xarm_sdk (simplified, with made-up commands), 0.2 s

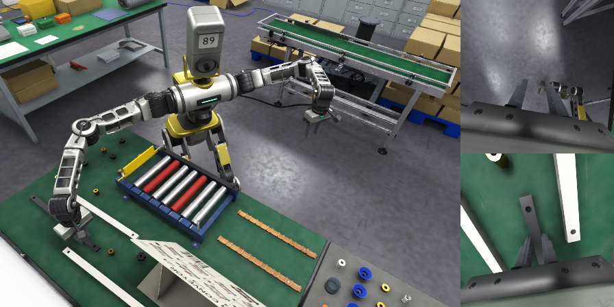R 376 -637 13, 0 0 -100, 47 -88 0, 19. L 417 355 187, 0 0 -100, 0 -100 0, 39. Base. Camera 1063 -446 997, -60 36 -71, 47 88 5
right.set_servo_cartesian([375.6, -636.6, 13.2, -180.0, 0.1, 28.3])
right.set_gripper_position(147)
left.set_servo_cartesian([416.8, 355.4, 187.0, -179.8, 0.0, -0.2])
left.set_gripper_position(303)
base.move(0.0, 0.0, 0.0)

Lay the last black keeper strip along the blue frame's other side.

right.set_servo_cartesian([380.2, -626.1, 43.1, -180.0, 0.1, 28.3])
right.set_gripper_position(1)
left.set_servo_cartesian([416.7, 355.4, 187.1, -179.9, 0.0, -0.2])
base.move(-0.1, 0.1, 0.0)
